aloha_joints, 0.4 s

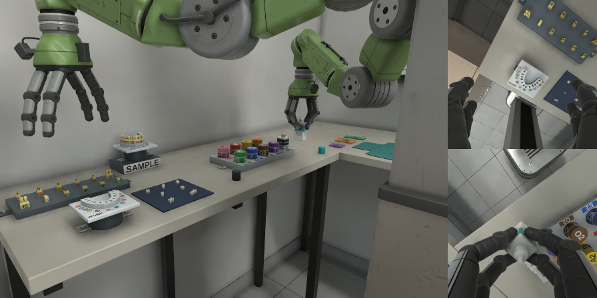R joints 29 -24 41 101 105 164 20, 346 -345 124, 0 0 -100, 55 83 0, 7, tips 19 -13 146, 18 10 146, -18 10 146, -18 -13 146. L joints 26 -34 90 59 115 154 -150, 402 351 208, -1 0 -100, 52 -85 0, 126, tips 18 74 147, 18 -74 147, -18 -74 147, -18 74 147. Torso joints 831. Base. Camera -185 546 304, 68 -68 -26, -71 -71 1
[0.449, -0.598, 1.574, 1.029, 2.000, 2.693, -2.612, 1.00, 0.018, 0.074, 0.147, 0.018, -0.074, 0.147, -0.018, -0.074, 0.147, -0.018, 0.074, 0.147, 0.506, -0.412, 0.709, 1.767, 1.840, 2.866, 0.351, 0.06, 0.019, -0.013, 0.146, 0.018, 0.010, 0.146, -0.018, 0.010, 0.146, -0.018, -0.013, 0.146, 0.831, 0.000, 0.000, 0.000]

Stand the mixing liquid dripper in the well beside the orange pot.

[0.447, -0.592, 1.559, 1.035, 2.006, 2.686, -2.605, 1.00, 0.018, 0.074, 0.147, 0.018, -0.074, 0.147, -0.018, -0.074, 0.147, -0.018, 0.074, 0.147, 0.442, -0.220, 0.835, 1.438, 1.895, 2.815, 0.563, 0.00, 0.018, 0.000, 0.140, 0.018, -0.011, 0.136, -0.018, -0.010, 0.136, -0.018, 0.009, 0.136, 0.834, 0.000, 0.000, 0.000]
